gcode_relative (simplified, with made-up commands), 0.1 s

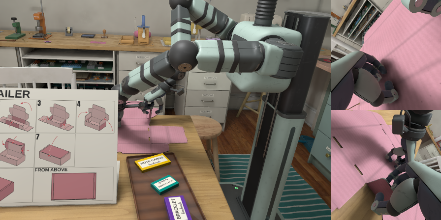R 435 -31 786, 0 0 -100, 99 12 0, 15, tips 14 20 91, 14 59 92, 6 36 59, -8 34 56. L 574 -29 737, 0 -1 -100, -26 97 -1, 8, tips 13 -24 87, 15 -53 88, 5 -36 62, -8 -34 54. Base. Camera 514 985 1271, -12 -90 -41, -99 10 6

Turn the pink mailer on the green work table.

T1 G91 G1 X0.3 Y-0.1 Z-0.2 A0.0 B0.0 C0.0 S8.1
T1 M100 (thumb) 0.0 1.1 0.0
T1 M100 (index) 0.0 -1.2 0.0
T2 G91 G1 X0.3 Y-0.1 Z5.8 A0.0 B0.0 C0.0 S14.6
